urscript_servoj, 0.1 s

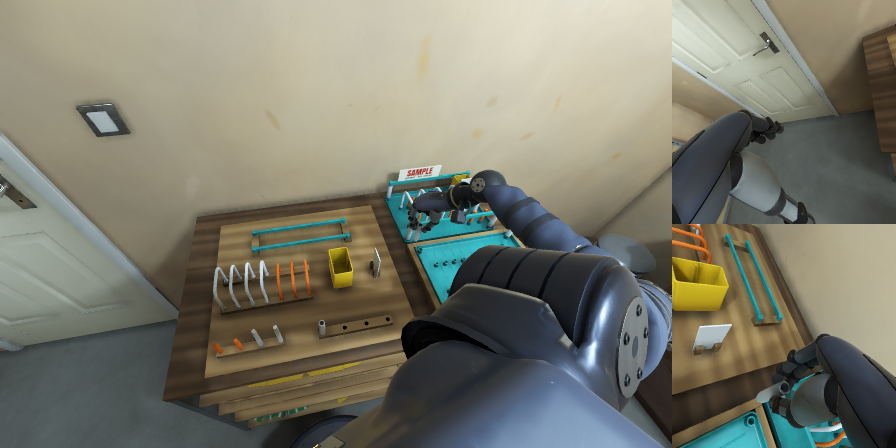R joints -38 49 41 95 82 -58 -40, 335 -572 163, 0 1 -100, 98 20 0, 10, tips 15 33 125, 24 59 126, 6 57 125, -10 38 64, -21 40 56. L joints 23 61 9 141 67 -107 41, 392 317 430, 0 0 -100, -100 0 0, 96, tips 15 12 123, 21 -106 124, 4 -106 125, -13 -107 122, -28 -104 102. Torso joints 850. Base. Head -41 49. Camera 109 -52 759, 50 -44 -75, -66 -75 0
servoj([-0.6718, 0.8525, 0.7130, 1.6645, 1.4237, -1.0057, -0.6929]) # right
rq_move(229) # right
set_thumb([0.015, 0.033, 0.125]) # right
set_index([0.024, 0.059, 0.126]) # right
set_middle([0.006, 0.057, 0.125]) # right
set_ring([-0.010, 0.038, 0.064]) # right
set_little([-0.021, 0.040, 0.056]) # right
servoj([0.4050, 1.0707, 0.1550, 2.4553, 1.1674, -1.8690, 0.7231]) # left
rq_move(0) # left
set_thumb([0.015, 0.012, 0.123]) # left
set_index([0.021, -0.106, 0.124]) # left
set_middle([0.004, -0.106, 0.125]) # left
set_ring([-0.013, -0.107, 0.122]) # left
set_little([-0.028, -0.104, 0.102]) # left
set_torso([0.850])
set_base([0.000, 0.000, 0.0000])
set_head([-0.7215, 0.8505])

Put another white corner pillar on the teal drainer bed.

servoj([-0.6358, 0.8287, 0.6790, 1.5431, 1.4454, -0.9705, -0.8099]) # right
rq_move(255) # right
set_thumb([0.015, 0.037, 0.125]) # right
set_index([0.023, 0.057, 0.125]) # right
set_ring([-0.010, 0.039, 0.064]) # right
servoj([0.4019, 1.0706, 0.1573, 2.4542, 1.1664, -1.8681, 0.7207]) # left
set_base([0.000, 0.000, -0.0001])
